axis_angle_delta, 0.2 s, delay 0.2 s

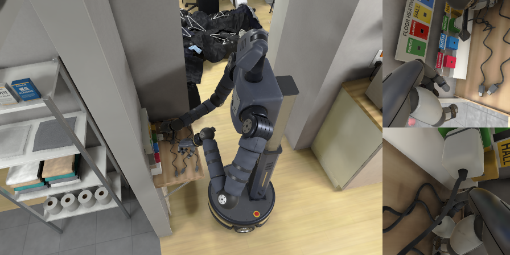R 509 -206 22, -15 -45 -88, 96 -27 -2, 42, tips 15 18 125, 23 76 125, 6 76 125, -10 40 66, -21 39 60. L 392 114 205, 23 29 -93, -79 61 0, 14, tips 15 -26 124, 16 -67 125, 6 -44 74, -10 -41 66, -22 -39 59. Base. Camera 331 887 1385, 1 -63 -78, -100 5 -6

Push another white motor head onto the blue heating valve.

right position: -0.1 0.0 0.1; gripper: 3.3; thumb: 0.0 0.6 0.0; index: 0.0 -0.4 0.0; middle: 0.0 -0.5 0.0; little: 0.0 0.0 0.0
left gripper: 1.5; thumb: 0.0 0.1 0.1; index: -0.1 0.0 0.0; middle: 0.0 0.0 0.0; ring: 0.0 0.1 0.0; little: 0.1 0.1 0.1
base: 0.0 0.0 0.0
